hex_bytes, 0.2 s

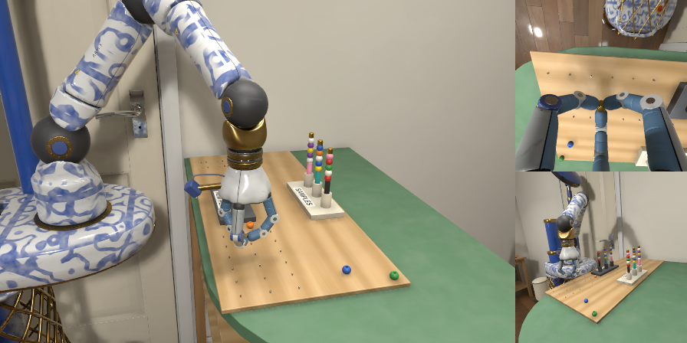R -19 391 638, 0 100 0, 23 0 97, 8, tips 0 -12 132, 11 6 132, -10 6 133. Base. Camera 446, 0 37 93, 100 -1 0

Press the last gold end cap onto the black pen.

89199A68F8077F0838FFF800800800800800800800800800800800800
